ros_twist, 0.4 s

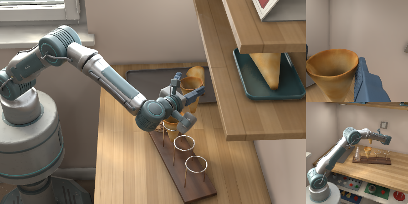R 649 -399 307, 86 48 -17, 47 -88 -11, 81. Base. Camera 149 -1480 1291, 22 72 -66, 96 -29 0

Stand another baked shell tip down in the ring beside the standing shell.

twist: {linear: {x: -0.106, y: -0.169, z: -0.116}, angular: {x: 0.21, y: 0.10, z: -0.23}}
gripper: {position: 0.080}
cmd_vel: {linear: {x: 0.000, y: 0.000}, angular: {z: 0.000}}
